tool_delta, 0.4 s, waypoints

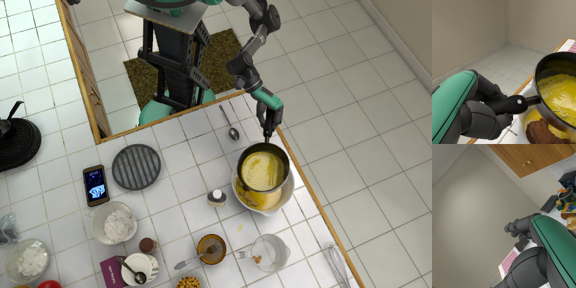R -230 394 515, 90 6 -42, -42 -3 -91, 96, tips 15 -12 123, 21 106 124, 4 106 125, -13 107 122, -28 104 102. L 181 850 395, 0 80 -61, -96 16 21, 0, tips 16 -44 122, 21 -56 125, 5 -47 121, -12 -49 122, -28 -50 108. Camera 1063, 2 93 37, 100 -2 0

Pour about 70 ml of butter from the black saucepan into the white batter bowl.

R500500499 L491447509523499504500t500472485i499524488m499502499r500500500l500500500
